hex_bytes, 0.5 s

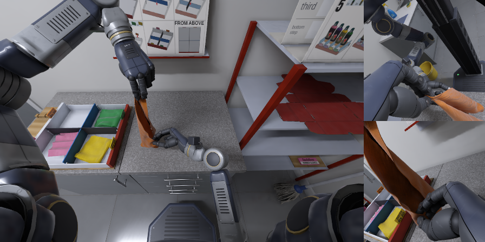R -102 460 252, -93 36 -10, -11 0 99, 0, tips 16 45 122, 24 55 125, 5 52 124, -10 43 56, -22 42 51. L -127 271 312, 3 100 -4, -55 5 83, 0, tips 14 -45 123, 25 -49 125, 7 -52 125, -10 -43 56, -22 -41 51. Base. Head 0 52. Camera 636, 0 79 61, 100 0 0

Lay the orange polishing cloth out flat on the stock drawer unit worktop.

80080079C8047CA805FFF800800800800800800800800800800800800800800800800800800800800800FFF800800800800800800800800800800800800800800800800800800800800
